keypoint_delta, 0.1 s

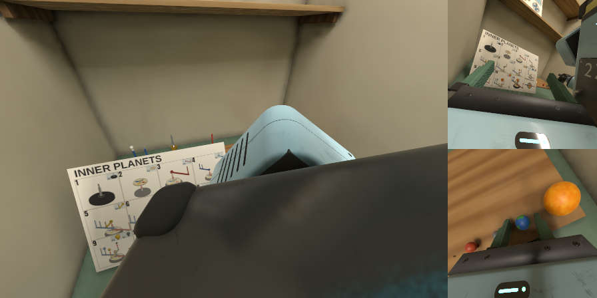R 335 517 558, -2 76 65, 100 -2 6, 48. L -183 371 -52, 2 -29 96, 98 -18 -7, 110. Base. Head -80 37. Camera 551, 0 60 80, 100 0 0

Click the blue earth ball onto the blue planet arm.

R501499500538499502458502498 L500500500500499500500499500 B500500500
